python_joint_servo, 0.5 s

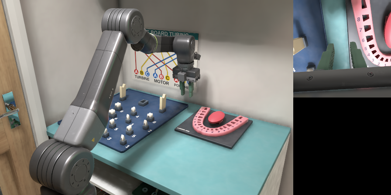R joints -7 53 49 -1 72 9, 744 16 126, 11 -1 -99, -2 -100 0, 30. Torso joints 453. Base. Camera -256 -512 595, 73 55 -40, 59 -81 -4
arm.servo_j([-0.126, 0.923, 0.859, -0.020, 1.248, 0.151])
arm.gripper.move(0.030)
torso.move(0.453)
base.move(0.000, 0.000, 0.000)

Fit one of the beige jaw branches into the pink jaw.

arm.servo_j([-0.307, 0.902, 0.934, -0.074, 1.117, 0.363])
